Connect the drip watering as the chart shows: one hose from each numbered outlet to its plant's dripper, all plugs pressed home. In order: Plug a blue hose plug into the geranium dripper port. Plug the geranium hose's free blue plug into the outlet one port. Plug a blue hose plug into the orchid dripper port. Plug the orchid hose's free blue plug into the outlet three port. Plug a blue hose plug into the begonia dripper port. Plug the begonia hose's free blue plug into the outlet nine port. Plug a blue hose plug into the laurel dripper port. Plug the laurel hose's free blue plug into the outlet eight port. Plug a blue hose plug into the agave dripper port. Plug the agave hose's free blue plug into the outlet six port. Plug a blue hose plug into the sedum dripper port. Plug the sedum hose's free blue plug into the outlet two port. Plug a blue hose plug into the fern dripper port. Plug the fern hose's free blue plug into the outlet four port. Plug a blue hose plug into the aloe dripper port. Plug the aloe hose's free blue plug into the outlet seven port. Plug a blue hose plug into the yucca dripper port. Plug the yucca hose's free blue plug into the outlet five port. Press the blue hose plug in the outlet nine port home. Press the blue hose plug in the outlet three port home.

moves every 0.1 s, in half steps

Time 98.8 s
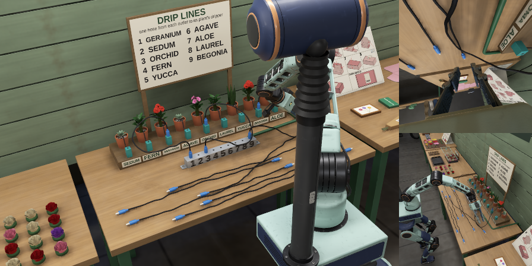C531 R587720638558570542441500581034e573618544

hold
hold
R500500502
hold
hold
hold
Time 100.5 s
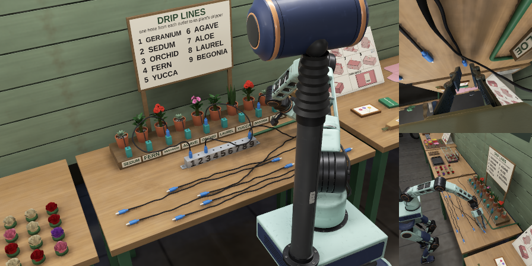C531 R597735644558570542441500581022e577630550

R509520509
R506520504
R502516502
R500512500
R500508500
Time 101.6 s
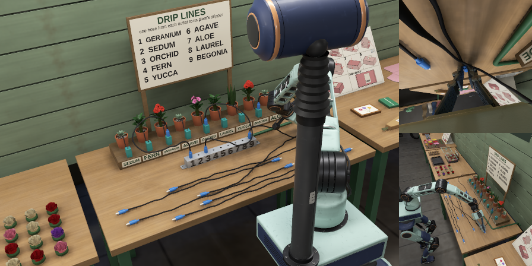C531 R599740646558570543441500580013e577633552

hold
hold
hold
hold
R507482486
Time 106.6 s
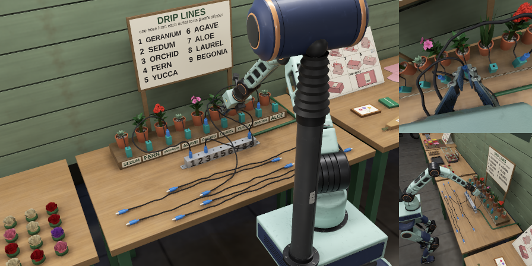C531 R510713646471570565591499542012e557609537

hold
hold
hold
hold
hold
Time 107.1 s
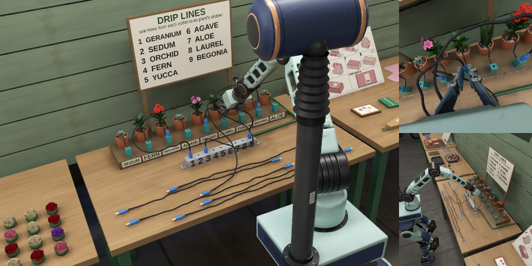C531 R510713646471570565591499542012e557609537

hold
hold
hold
hold
hold
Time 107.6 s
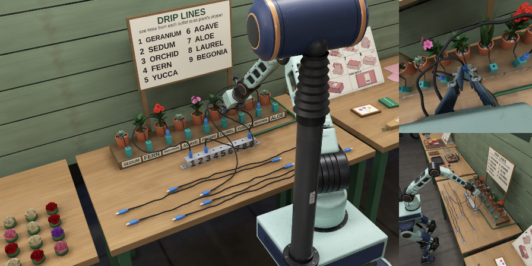C531 R510713646471570565591499542012e557609537

hold
hold
R502478500
R504452500
R510428497498500496500
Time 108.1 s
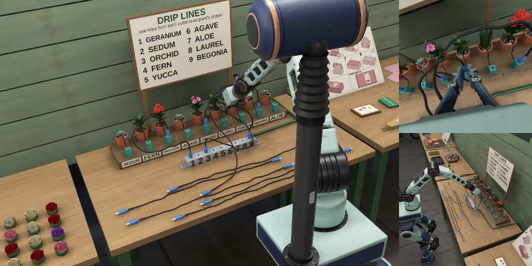C531 R510708646471570565591499541012e559607535

R522418498497500490500
R540410495497500482500
R563408491496498476500e531464458
R583422484496498476500e537468459
R599440483497500480500e541472459
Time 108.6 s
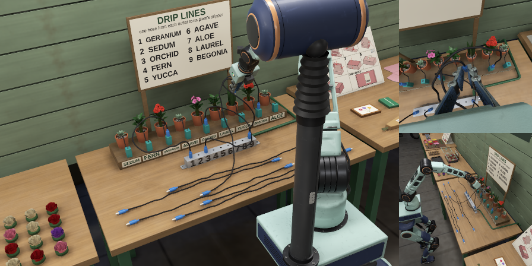C531 R524685643483576563589485542012e566597524

R610460480499500488500
R618474479
R620486479499500508500
R618494481501500518500
R616500482502500522500
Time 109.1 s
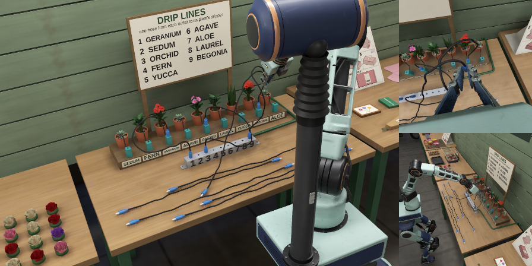C531 R556678637483576563590485542012e586593513

R609504484504500524500
R599504487504500522500
R587504490503500516500
R569504493501500508500
R553502494500500504500
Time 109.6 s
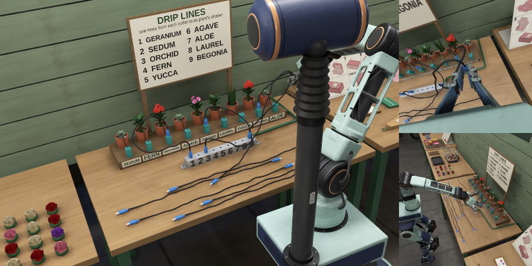C531 R581679633471570565591499542012e611601505

R530500496
hold
hold
hold
hold
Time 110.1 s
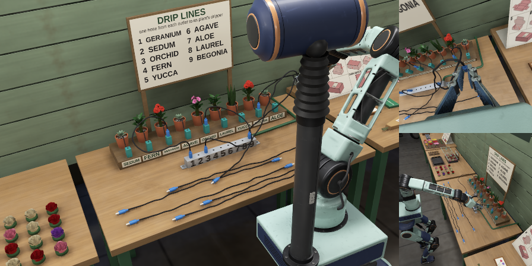C531 R585679633470570565591500542012e613602504

hold
hold
hold
hold
hold
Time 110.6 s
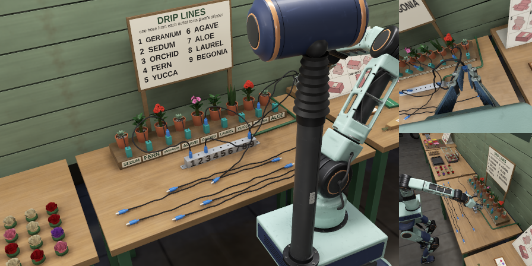C531 R585679633471570565591500542012e613602504

hold
hold
R525500490
R550500480
R558494474
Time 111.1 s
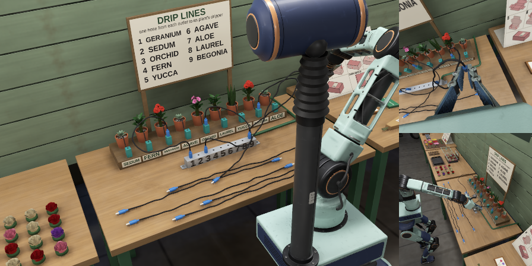C531 R590679630471570565591499542012e616602502

R552490476
R531492484
hold
hold
hold
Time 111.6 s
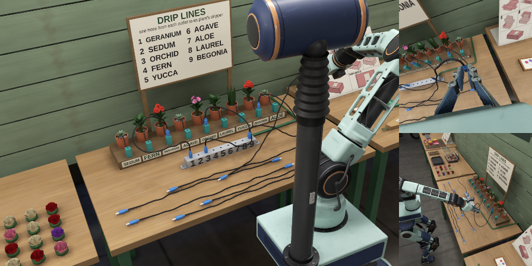C531 R597678627470570565591500542012e619603497

hold
hold
hold
hold
hold
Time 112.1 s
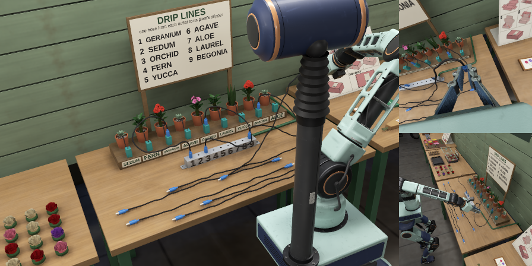C531 R598678627471570565591500542012e619603497

hold
hold
hold
hold
hold
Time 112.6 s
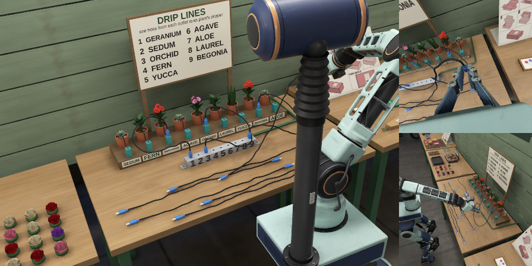C531 R598678627471570565591500542012e619603497

hold
hold
hold
R478498504
R451494506
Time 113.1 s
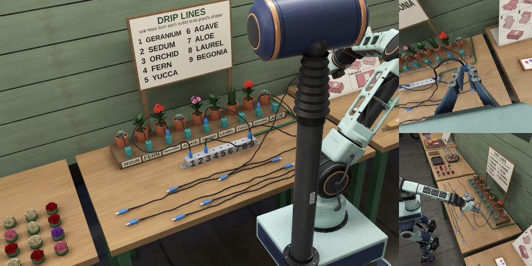C531 R596677627470570565591500542012e619603498

R429492511e467480516
R415490514e458478521
R399492517e446476526
R386492518e436476531
R378494519
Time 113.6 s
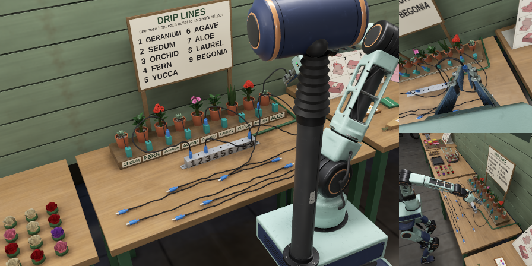C531 R571675631470570565591500542012e605597504

R380500521
R382506521
R382510521
R384518522
R384530524
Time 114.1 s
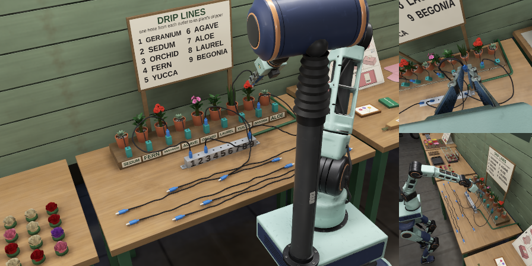C531 R537677638470570565591500542012e584594516

R394548522
R402566521
R420584520
R441596516
R461594513
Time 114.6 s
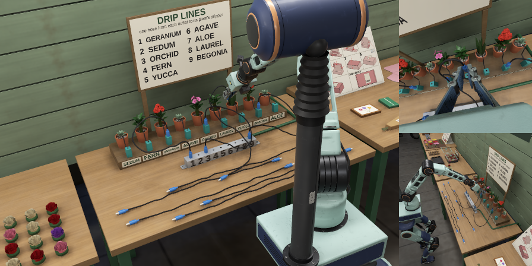C531 R513697644470570565591500542012e563602529

R479586511500502500500
R493572508
R498556506
R500528502
R502510500
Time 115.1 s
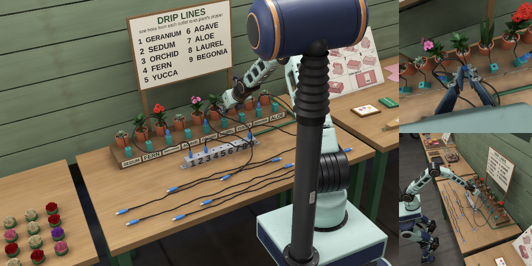C531 R509713646470570565591500541012e556609537

hold
hold
hold
hold
hold
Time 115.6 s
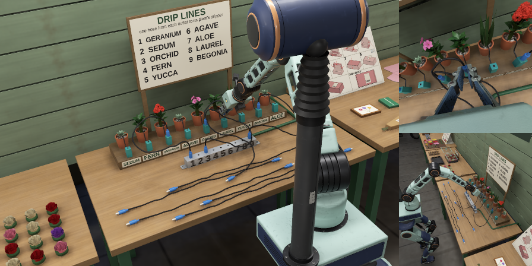C531 R509713646471570565591500541012e556609537

hold
hold
hold
hold
hold
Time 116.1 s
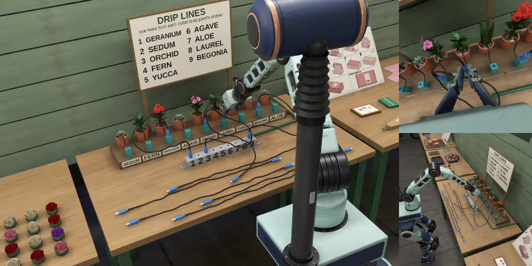C531 R510713646471570565591500541012e556609537

hold
hold
hold
hold
hold
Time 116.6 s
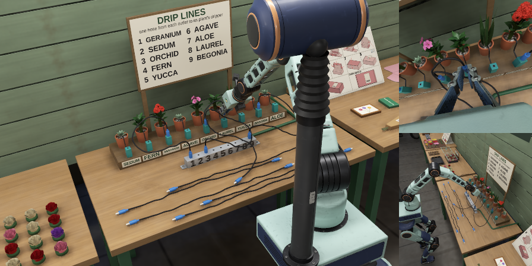C531 R510713646471570565591500541012e556609537

hold
hold
hold
R500506500
R500512500
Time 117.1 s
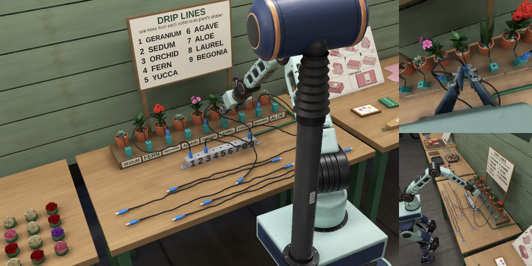C531 R510714646471570565591500541012e556610537

R500514500
R500514500
R500512500
R500510500
R500508500
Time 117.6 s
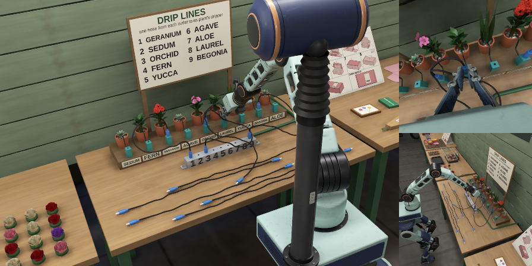C531 R510717646471570565591500541012e556611538

hold
R500506500
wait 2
R500512498498500498500
R500518498496500498500
R500526496494500498500
R502532496
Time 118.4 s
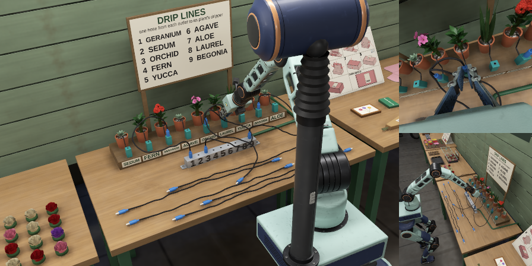C531 R510718646471570565591500541012e555612539

R502536494494500498500
R502540494490500497500
R500536496
R500528496
R500516498496500498500
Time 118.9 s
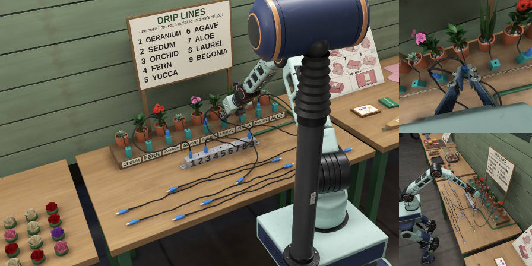C531 R510719646471570565591500541012e555613540

R500502500500500500500
R500500500
hold
hold
R500500500500500500510
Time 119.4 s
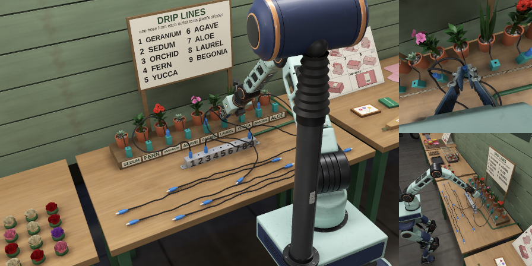C531 R510719646471570565591500541012e555612539

R500500500500500500509
hold
hold
hold
hold
